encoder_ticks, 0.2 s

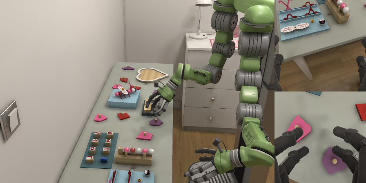R joints -44 -11 40 88 11 -99 147, 503 95 110, 62 14 -77, 24 -97 2, 47, tips 18 -34 147, 18 29 147, -18 29 147, -18 -29 147. L joints 76 11 34 59 115 -139 57, 388 565 138, 76 -40 -52, -48 -88 -3, 126, tips 18 74 147, 18 -74 147, -18 -74 147, -18 74 147. Torso joints 666. Base. Camera 648 1430 899, -5 -89 -45, -100 6 -1
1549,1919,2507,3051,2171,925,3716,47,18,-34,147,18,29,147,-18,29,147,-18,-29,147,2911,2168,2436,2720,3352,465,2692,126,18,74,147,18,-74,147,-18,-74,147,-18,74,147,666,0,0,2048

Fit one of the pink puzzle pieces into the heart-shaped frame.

1537,2029,2469,2939,2147,981,3708,28,18,-26,145,18,14,143,-18,14,143,-18,-14,143,2912,2169,2436,2720,3353,464,2693,126,18,74,147,18,-74,147,-18,-74,147,-18,74,147,666,0,0,2048
